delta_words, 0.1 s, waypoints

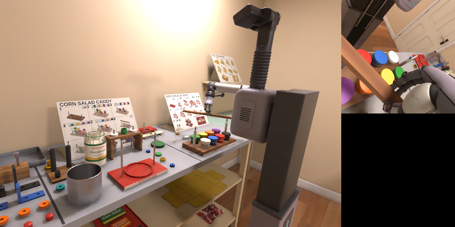R 277 284 1272, 0 100 0, -34 0 -94, 18, tips 12 23 104, 21 53 106, 4 54 105, -8 36 47. Base. Camera 1317, 1 23 97, 100 -6 0

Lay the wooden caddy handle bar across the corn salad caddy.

R right 1 near 15 ccw 8 close 14t505528489i497485495m500488494r500500500 B500500500
